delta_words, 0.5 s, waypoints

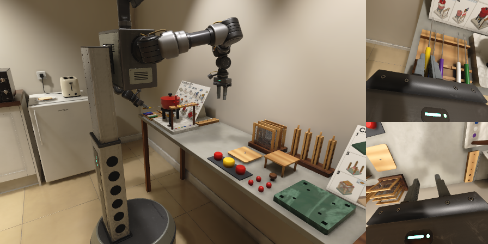R 238 315 1346, 1 100 0, -57 1 82, 40. L -312 518 1845, 65 64 41, 53 1 -85, 12. Base. Camera 587, 0 33 94, 100 0 0

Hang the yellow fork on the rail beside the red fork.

R right 0 L right 135 up 121 near 49 tipnear 13 tipleft 21 close 12 B500500500
